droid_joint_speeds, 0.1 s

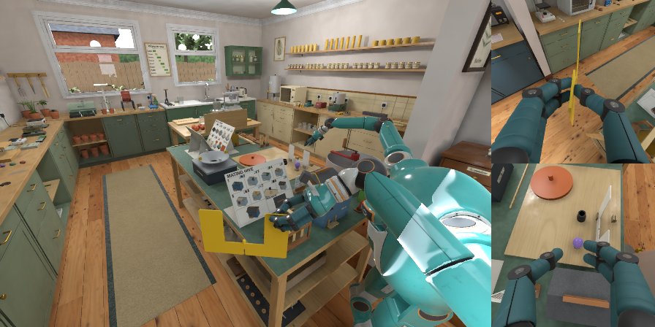R joints 61 112 -68 77 102 -43 105, 444 -743 270, 54 -32 -78, -48 -88 3, 30, tips 0 -24 146, 12 23 146, -12 23 146. L joints 77 94 -32 126 -113 89 -25, 486 360 442, 79 23 -56, 26 -97 -3, 0, tips 0 7 145, 12 -7 146, -12 -6 146. Torso joints 480. Base. Camera 432 773 792, 28 -86 -43, -95 -31 -1

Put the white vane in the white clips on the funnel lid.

[-0.12, -0.47, -0.07, -0.93, 0.08, 0.02, -0.16, 0.76, 0.000, 0.000, 0.000, 0.000, 0.000, 0.000, 0.000, 0.000, 0.000, 0.00, 0.01, 0.00, 0.00, 0.00, -0.01, 0.00, 1.00, 0.000, 0.000, 0.000, 0.000, 0.000, 0.000, 0.000, 0.000, 0.000, 0.000, 0.000, 0.000, 0.00]
